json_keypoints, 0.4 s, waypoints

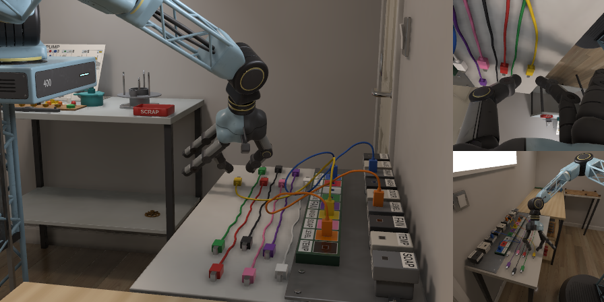R 597 49 54, -10 50 -86, -98 -20 -1, 28, tips 0 -27 175, 30 124 158, 0 25 178, -30 125 157. Base. Camera 799 -1277 394, -17 96 -22, 98 17 0
{"arm": {"points": [608.4, -10.5, 157.7, 620.3, 53.8, 54.2, 573.4, 44.2, 53.9], "thumb": [0.0, -26.6, 175.5], "index": [30.3, 123.8, 157.8], "middle": [0.0, 24.6, 178.2], "ring": [-30.3, 124.6, 157.1]}, "base": [0.0, 0.0, 0.000]}

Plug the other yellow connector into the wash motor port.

{"arm": {"points": [590.8, -6.6, 133.2, 612.7, 54.8, 29.7, 565.0, 52.8, 29.4], "thumb": [0.0, -26.5, 175.6], "index": [30.3, 125.7, 156.0], "middle": [0.0, 25.1, 177.9], "ring": [-30.3, 124.6, 157.3]}, "base": [-0.1, 0.0, 0.000]}
